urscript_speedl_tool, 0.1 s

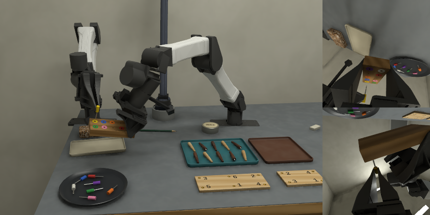R -200 331 961, 50 3 -87, 86 13 50, 9. L -103 410 982, -58 81 8, 22 26 -94, 60. Camera 517, 0 33 95, 100 1 0

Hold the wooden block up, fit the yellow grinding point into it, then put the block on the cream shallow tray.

speedl(in_tool([0.009, -0.010, -0.009, -0.01, 0.01, 0.03]), a=5) # right
rq_move(255) # right
speedl(in_tool([0.000, 0.000, 0.000, 0.00, 0.00, 0.00]), a=5) # left
rq_move(86) # left
